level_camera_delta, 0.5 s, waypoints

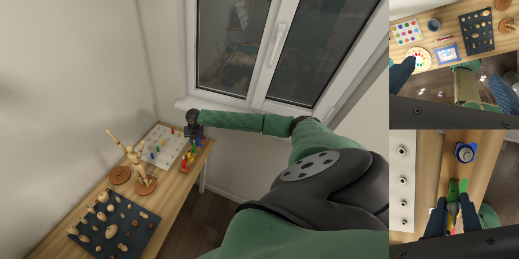R -2 756 668, 0 100 0, 100 0 -3, 20. L -547 101 135, 0 100 0, 80 0 60, 110. Base. Head -37 43. Camera 1652, 0 69 72, 100 0 0

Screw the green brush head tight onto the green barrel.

R500501500500627500497 L500500500500500500500 B500500500
